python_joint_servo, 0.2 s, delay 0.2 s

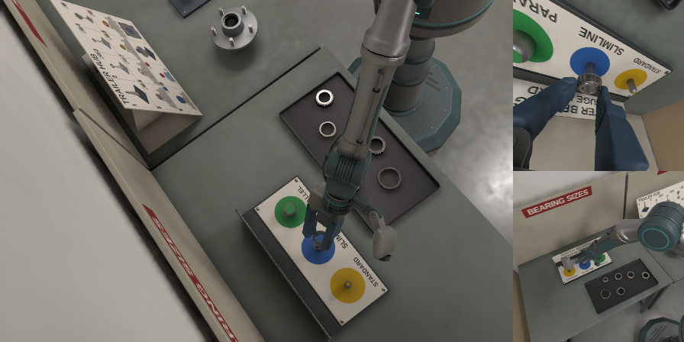R joints -16 67 76 1 3 19, 786 215 95, 53 15 -84, 2 98 19, 36. Torso joints 409. Camera 930 335 1254, -15 -29 -94, -63 76 -14
arm.servo_j([-0.277, 1.161, 1.334, 0.013, 0.061, 0.338])
arm.gripper.move(0.036)
torso.move(0.409)

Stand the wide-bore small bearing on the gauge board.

arm.servo_j([-0.280, 1.196, 1.258, -0.019, 0.098, 0.371])
arm.gripper.move(0.023)
